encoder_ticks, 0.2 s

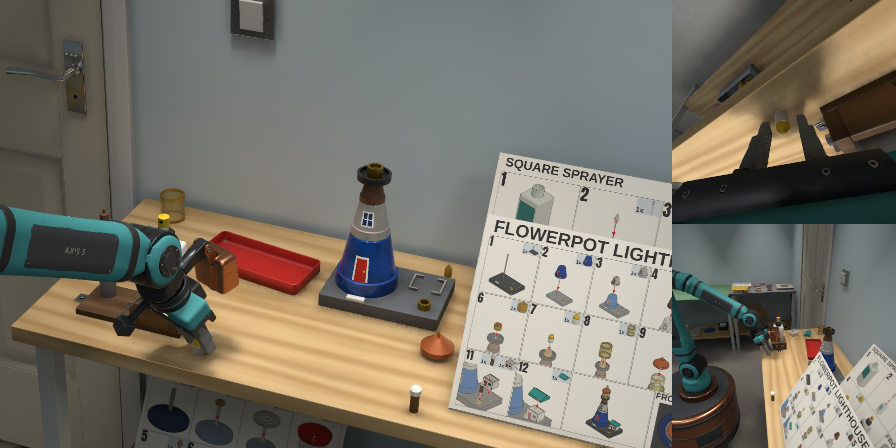R joints -1 -13 132 -8 34 14, 576 -4 23, 45 -6 -89, 13 99 0, 34. Camera -545 -969 1069, 73 47 -49, 56 -82 5
2032,1901,3549,1962,2439,2210,34

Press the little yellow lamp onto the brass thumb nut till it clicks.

2032,1901,3549,1962,2437,2210,34
